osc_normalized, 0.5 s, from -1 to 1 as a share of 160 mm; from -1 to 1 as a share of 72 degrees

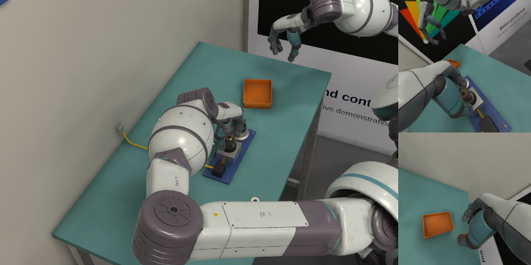R 689 -164 184, 0 0 -100, 100 0 0, 41, tips 22 28 153, 30 88 155, 6 89 154. L 599 177 88, 0 0 -100, -21 98 0, 51, tips 21 -22 153, 30 -94 155, 6 -94 154. Camera -91 822 1133, 54 -42 -73, -65 -75 -5

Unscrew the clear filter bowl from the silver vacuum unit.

[0.000, -0.001, 0.000, 0.000, 0.000, 0.000, 0.31, 0.000, 0.000, 0.000, 0.000, 0.000, 0.000, 0.000, 0.000, 0.000, 0.004, 0.006, -0.001, 0.003, -0.003, -0.513, 0.26, -0.002, -0.008, 0.004, 0.000, 0.002, -0.003, 0.000, 0.008, 0.000]
